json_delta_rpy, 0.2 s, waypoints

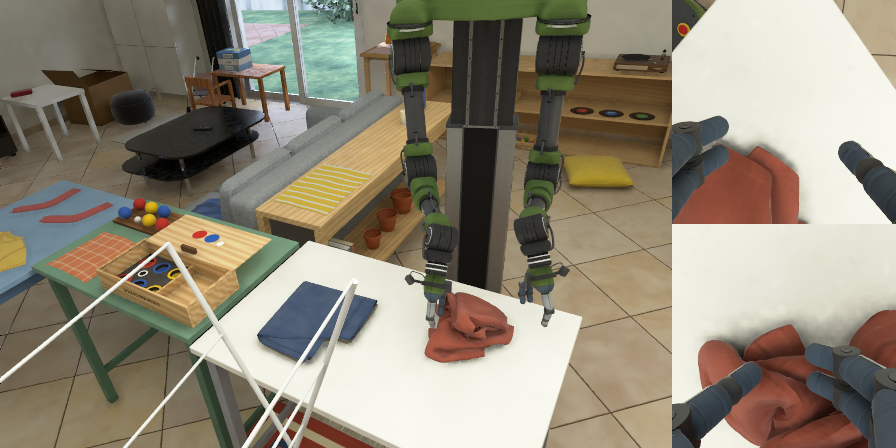R 638 -36 853, -1 0 -100, -100 6 1, 31, tips 0 -25 145, 12 24 147, -12 24 147. L 557 230 865, 0 0 -100, 86 50 0, 80, tips 0 49 145, 12 -48 146, -12 -48 146. Base. Camera 1729 155 1852, -79 -33 -52, -34 94 -9

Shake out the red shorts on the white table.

{"right": {"position": {"x": 0.0, "y": 0.0, "z": -11.3}, "thumb": {"thumb_x": 0.0, "thumb_y": -0.3, "thumb_z": 0.1}, "index": {"index_x": 0.0, "index_y": 0.4, "index_z": 0.1}, "middle": {"middle_x": 0.0, "middle_y": 0.4, "middle_z": 0.1}}, "left": {"position": {"x": 0.0, "y": 0.0, "z": -0.3}, "rotation": {"roll": 0.0, "pitch": 0.0, "yaw": 0.8}, "index": {"index_x": 0.0, "index_y": 0.5, "index_z": 0.0}, "middle": {"middle_x": 0.0, "middle_y": 0.5, "middle_z": 0.0}}}
